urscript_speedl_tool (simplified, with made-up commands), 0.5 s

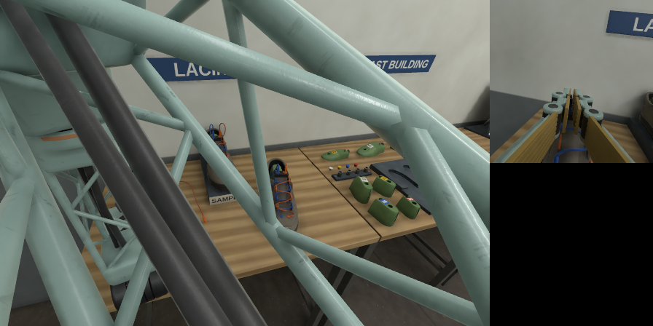R -321 419 528, -42 0 91, 91 -1 42, 5. Camera 585, 2 56 83, 100 -3 0

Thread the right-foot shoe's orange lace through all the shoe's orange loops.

speedl(in_tool([-0.003, 0.000, 0.000, 0.00, 0.00, 0.00]), a=5)
rq_move(226)
